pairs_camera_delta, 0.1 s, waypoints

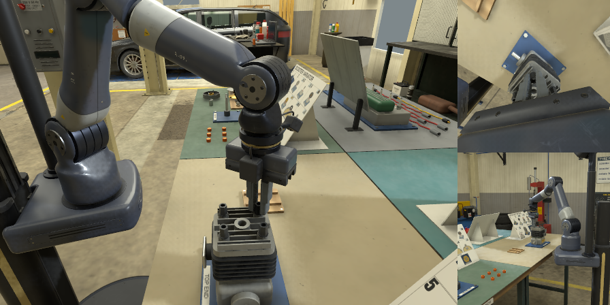R 55 96 505, 3 89 46, 85 22 -48, 12. Base. Camera 505, -3 -89 -46

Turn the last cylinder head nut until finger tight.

position x=-1 y=+0 z=+1 rotation rx=+0.0 ry=+4.1 rz=+2.5 grip=-12 | base forward=+1 left=+0 turn_left=+0.0
